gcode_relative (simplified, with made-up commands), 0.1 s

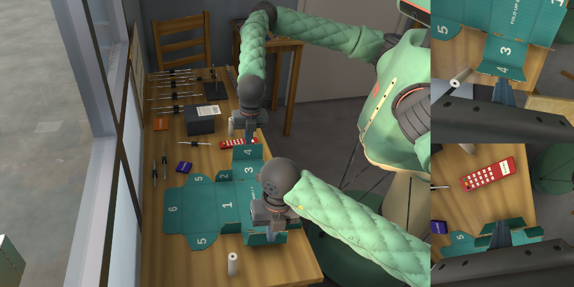R 605 254 880, 0 -1 -100, -97 -25 0, 0. L 510 622 880, 0 1 -100, -97 -25 0, 0. Camera 549 1138 1601, 15 -76 -64, -98 -17 -2

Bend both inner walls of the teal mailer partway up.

T1 G91 G1 X-3.4 Y12.8 Z4.6
T2 G91 G1 X3.2 Y-12.7 Z4.9
